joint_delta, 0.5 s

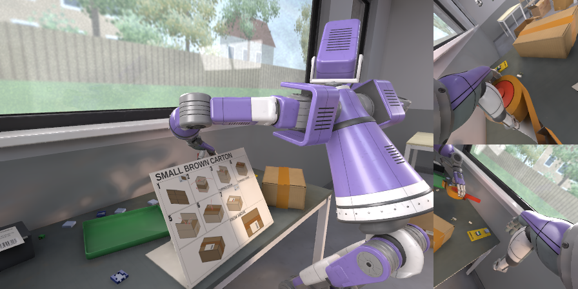R joints 88 87 -42 112 113 -58 -22, 470 -291 341, 18 19 -97, 68 68 26, 78, tips 15 0 125, 21 94 126, 4 94 126, -12 94 122. L joints 125 74 -115 97 129 -49 -73, 475 294 137, 7 -4 -100, -27 96 -6, 96, tips 15 5 124, 21 -112 118, 4 -111 123, -12 -109 121. Torso joints 405. Base. Camera -449 781 477, 84 -49 -22, -50 -87 2

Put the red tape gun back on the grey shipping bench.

R499502500501502501498500t500500500m500500500r500500500 L344399537268626470289491t496467501i499509503m501522502r502510503
